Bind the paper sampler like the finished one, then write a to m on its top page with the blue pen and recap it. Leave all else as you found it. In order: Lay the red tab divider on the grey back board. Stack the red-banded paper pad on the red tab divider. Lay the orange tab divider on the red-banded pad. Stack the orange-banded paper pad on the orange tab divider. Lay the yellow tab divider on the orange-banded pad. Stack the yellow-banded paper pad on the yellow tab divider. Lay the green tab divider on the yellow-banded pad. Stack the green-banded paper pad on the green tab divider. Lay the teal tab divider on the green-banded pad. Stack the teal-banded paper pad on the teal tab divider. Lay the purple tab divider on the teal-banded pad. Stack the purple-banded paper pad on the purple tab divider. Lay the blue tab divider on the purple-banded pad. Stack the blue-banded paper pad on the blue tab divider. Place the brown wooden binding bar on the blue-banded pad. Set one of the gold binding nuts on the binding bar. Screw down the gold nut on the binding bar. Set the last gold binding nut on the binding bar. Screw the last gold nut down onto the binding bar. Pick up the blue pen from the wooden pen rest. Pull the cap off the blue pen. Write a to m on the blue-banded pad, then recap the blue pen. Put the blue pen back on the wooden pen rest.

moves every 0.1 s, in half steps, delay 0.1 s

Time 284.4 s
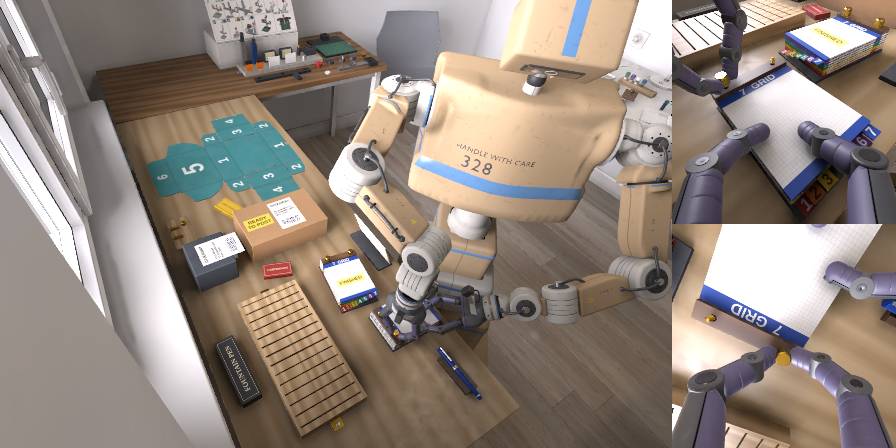C546 R553717368500600500577500436008t500487645i500512646e520625403 L573720382414549513515500599024t500520646i500480647e686675385

R501496502500614500500e502500499
R501498502500616500500
R501496502500614500500t500507497i500491496 Li500496501
R499496502500616500500i500492496 Lt500502501
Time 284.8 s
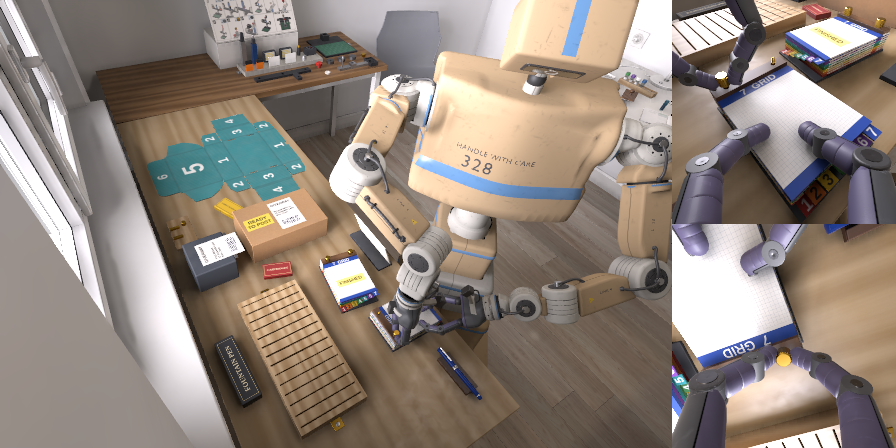C546 R553717368500600500501500400008t500487646i500512646e521625403 L572720382414549513515500599024t500521646i500480646e686674385

R499498502501586502500t500506498i500493497e502512501
R501498502501544502500 Li500499501
Rt500506497i500491496 Lt500497499i500506498
Lt500495499i500509498
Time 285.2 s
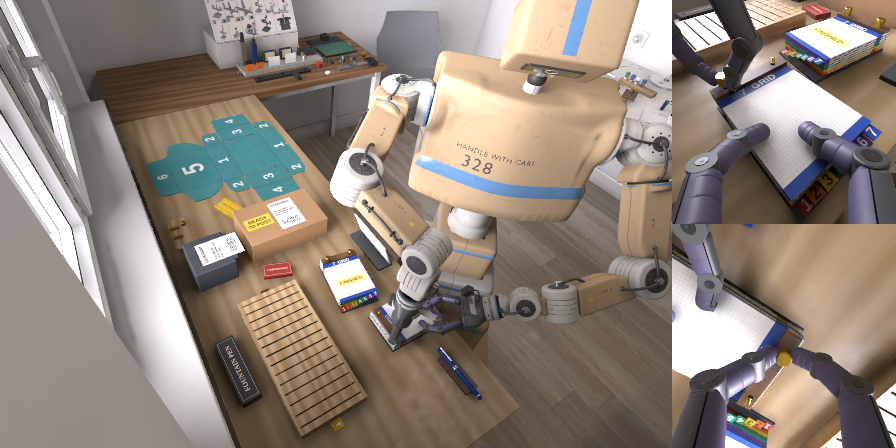C546 R553717368500600501452500412009t500487646i500513646e521628404 L573720382414549513515500599024t500521646i500480646e686674385

Rt500507497i500490496
R499496502498498501500t500504499i500495498 Li500505499
R499496502500494500500t500500501i500500501 L504508499t500502501i500494502
R501496502500470500500t500498500i500502500 Lt500503501i500492502
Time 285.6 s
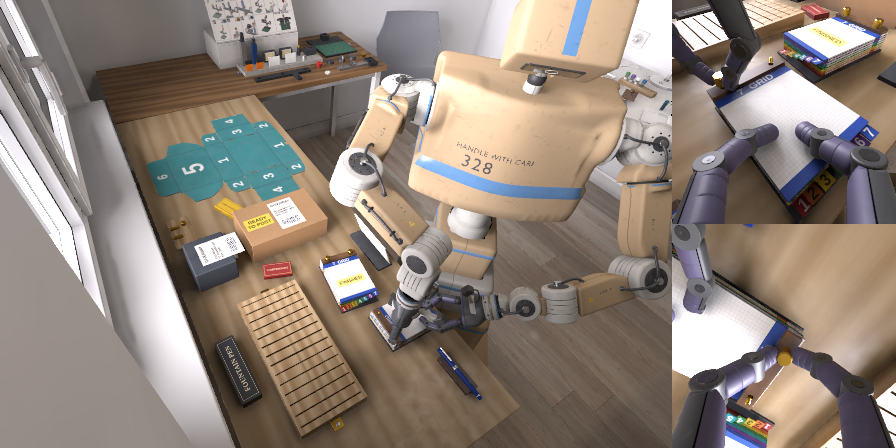C546 R553717368500600500453500412009t500487646i500513646e520628404 L573721382414549513515499599014t500518645i500488645e686674385

R501498502500452500500t500497500i500502500
R501498502500468500500 Lt500503501i500495501
Rt500499500 Li500495501
Rt500499500 Li500495501
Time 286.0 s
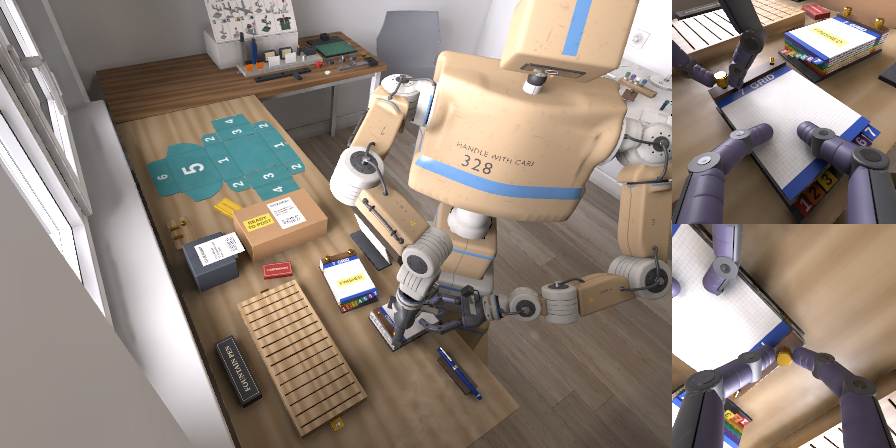C546 R553717368500600500475500403014t500484646i500515646e521627404 L573720382414549513515499599021t500520645i500483646e686674385

R501498502500500500500i500501500 Li500495501
R501498502500496500500t500499500
R501498502500480500500i500501500 Lt500503502i500495502
R499498502500442500500
R499498502499410498500
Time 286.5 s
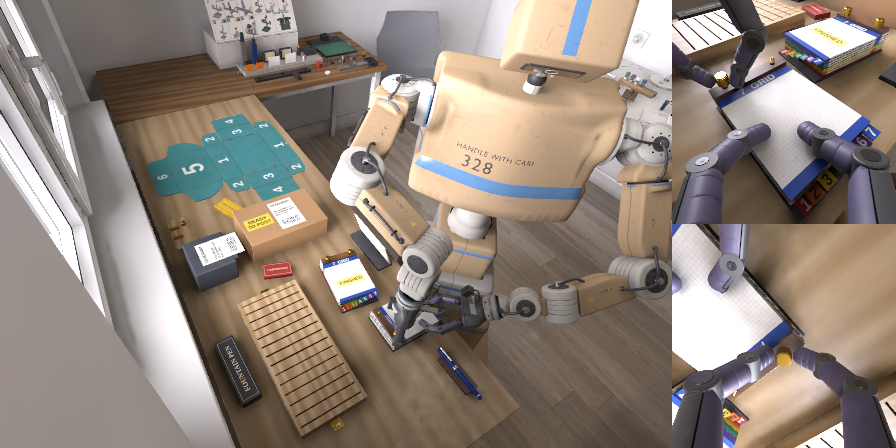C546 R553717368499600500481500402016t500483646i500516646e521627403 L573720382414549513515499599023t500520646i500481646e686674385

R499498502499394498500
R501498502499388498500e507476496
R501498502500384500500 Lt500504501
R501496502500386500500
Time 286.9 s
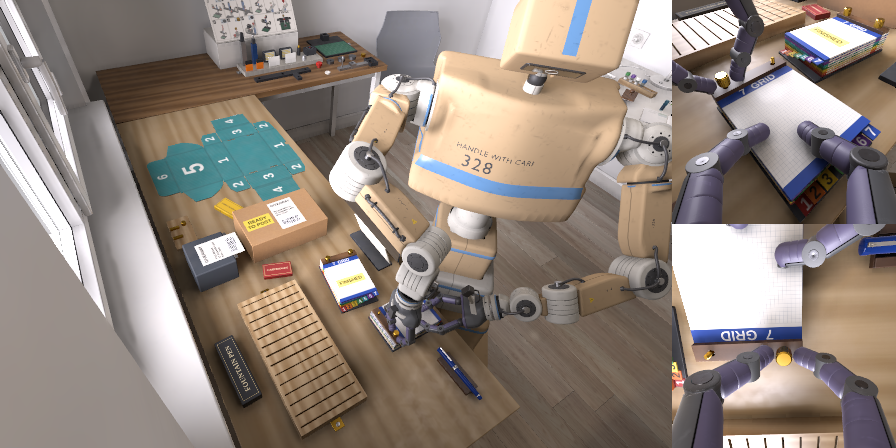C546 R553718368500600500554500416017t500483646i500516646e521623403 L573720382414549513515499599024t500520646i500480647e686674385

R501496502500386500500
R501498502500384500500e515476496
R501498502500388500500
R499496502500388500500
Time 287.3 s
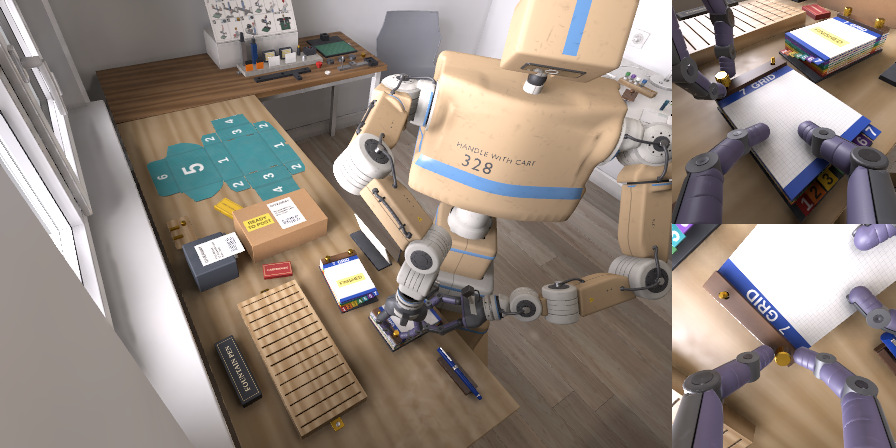C546 R553718368500600500599500486017t500483646i500516646e523618402 L573720382414549513515500599024t500520646i500480647e686674385

R499496502500388500500e505492496
R501498502500386500500e504502499
R501498502499384498500e498504499 Lt500503500
R501498502500386500500
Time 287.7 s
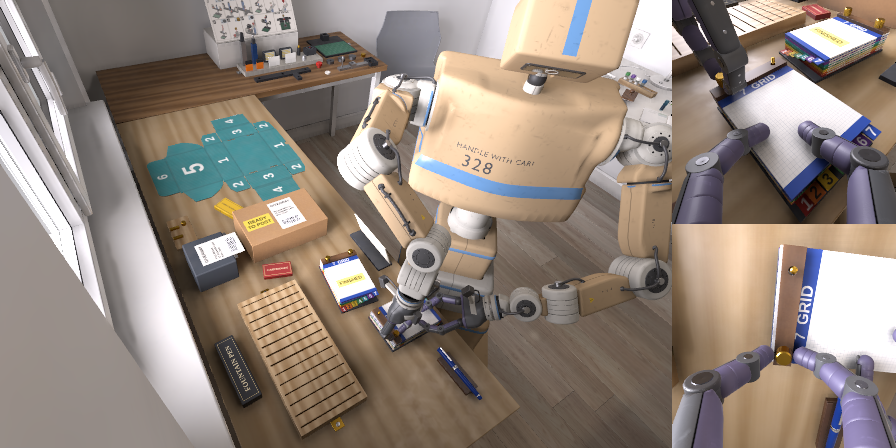C546 R553717368500600500576500565017t500483646i500516646e525615402 L573720382414549513515500599024t500521646i500480647e686674385

R499498502500386500500e503500497
R501498502500384500500e499508498 Li500497501
R499498502500384500500e500506500
R499496502500386500500e502502499
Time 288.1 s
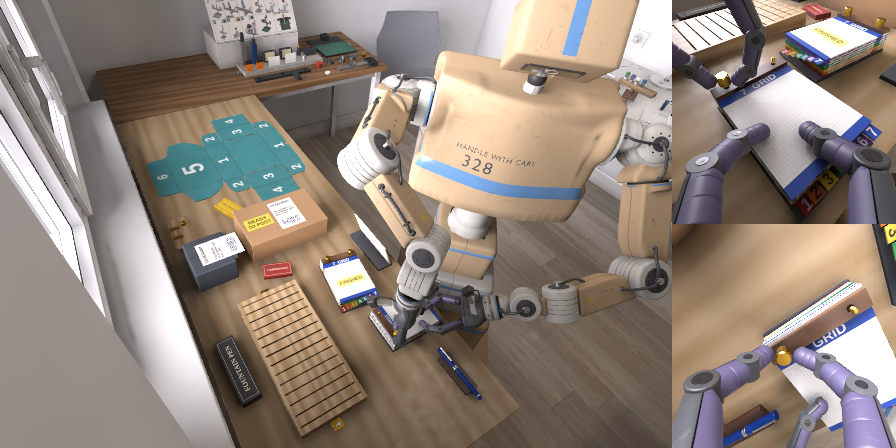C546 R553718368500600500500500600017t500483646i500516646e525615402 L573720382414549513515500599025t500521646i500480647e686674385

R501496502500384500500e502504499
R501498502499386498500 Lt500502501
R501498502499384498500e502498499
R501498502500384500500e504504499
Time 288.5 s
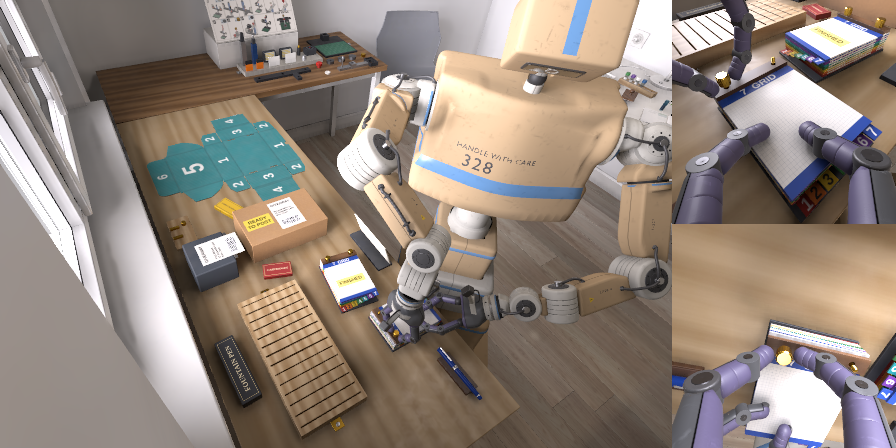C546 R553718368500600500425500566017t500483646i500516646e525615402 L573720382414549513515500599025t500521646i500480647e686674385

R499498502500384500500e501502498
R501496502500388500500e503498497 Lt500502501
R501498502500386500500
R501498502500402500500
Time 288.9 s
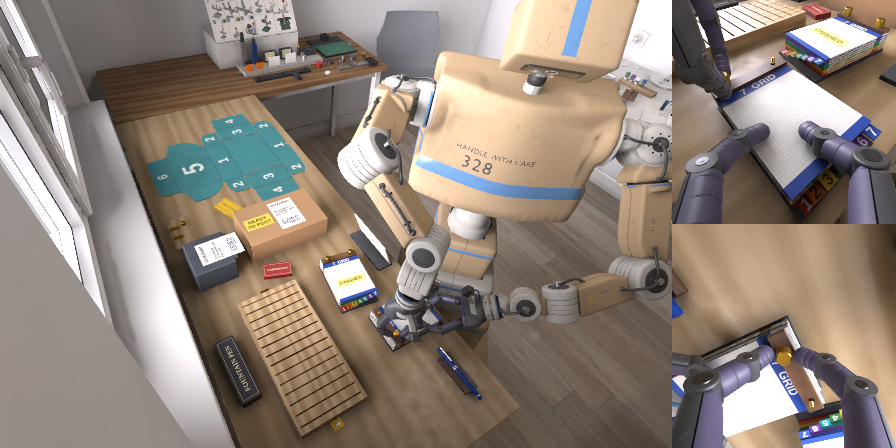C546 R553717368500600500401500484017t500483646i500516646e525614402 L573720382414549513515500599025t500521646i500480647e686675385

R501496502499446498500t500504498i500494498 Lt500502501
R501498502499488498500t500502500i500499500
Rt500505498i500494498
R501498502500518500500t500508497i500488495 Li500498500
